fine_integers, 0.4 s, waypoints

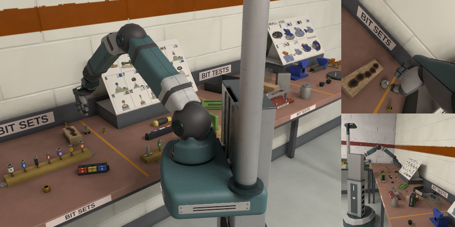R 504 -534 116, -1 1 -100, 62 -78 -1, 23, tips 15 28 124, 21 66 125, 4 66 125. Base. Camera 134 857 690, -2 -92 -40, -100 4 -4
50404,-53401,11647,-29558,-10311,51,2331,1531,2766,12393,2116,6574,12520,425,6621,12501,0,0,0

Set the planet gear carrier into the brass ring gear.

51424,-55434,8833,-29650,-10346,10,2365,1514,2825,12418,2113,6513,12538,420,6737,12491,-2,0,-6
